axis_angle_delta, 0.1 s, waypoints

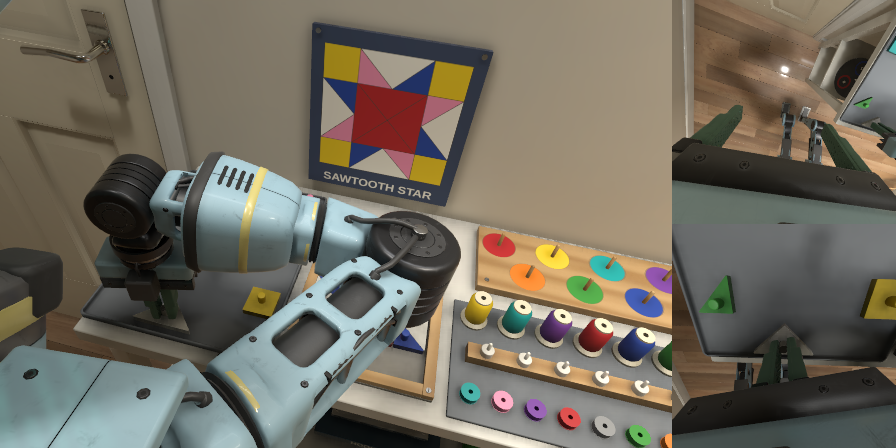R 367 -123 31, -1 1 -100, 17 -99 -2, 10. L 421 223 241, 0 0 -100, 0 -100 0, 110. Camera 29 -382 579, 71 6 -70, 14 -99 6

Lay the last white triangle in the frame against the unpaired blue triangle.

right position: 0.0 -0.1 2.6; rotation: 0.47 -0.70 0.54 0.1; gripper: 0.0
left position: 0.0 0.0 0.0
